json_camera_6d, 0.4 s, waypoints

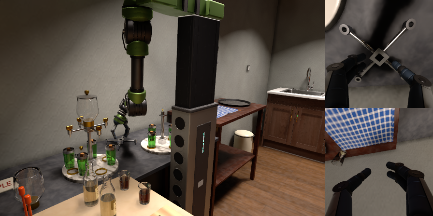R 362 -330 1884, -34 75 57, -76 14 -64, 34, tips 0 -26 146, 12 25 147, -12 25 146. L -286 190 1512, -2 97 23, -80 13 -59, 58, tips 0 38 145, 12 -37 147, -12 -37 147. Base. Camera 608, 2 -97 -23
{"right": {"position": [0.362, -0.330, 1.884], "rotation": [0.555, 0.649, -0.520, -0.759, 0.137, -0.637], "gripper": 0.034, "thumb": [0.000, -0.026, 0.146], "index": [0.012, 0.025, 0.147], "middle": [-0.012, 0.025, 0.146]}, "left": {"position": [-0.286, 0.190, 1.512], "rotation": [0.599, 0.197, -0.776, -0.800, 0.126, -0.586], "gripper": 0.058, "thumb": [0.000, 0.038, 0.145], "index": [0.012, -0.037, 0.147], "middle": [-0.012, -0.037, 0.147]}, "base": [0.000, 0.000, 0.000]}

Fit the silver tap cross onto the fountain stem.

{"right": {"position": [0.362, -0.330, 1.884], "rotation": [0.554, 0.650, -0.520, -0.758, 0.136, -0.637], "gripper": 0.034, "thumb": [0.000, -0.027, 0.145], "index": [0.012, 0.025, 0.147], "middle": [-0.012, 0.026, 0.146]}, "left": {"position": [-0.287, 0.223, 1.520], "rotation": [0.607, 0.191, -0.771, -0.794, 0.128, -0.594], "gripper": 0.058, "thumb": [0.000, 0.038, 0.146], "index": [0.012, -0.037, 0.147], "middle": [-0.012, -0.037, 0.147]}, "base": [0.000, 0.000, 0.000]}
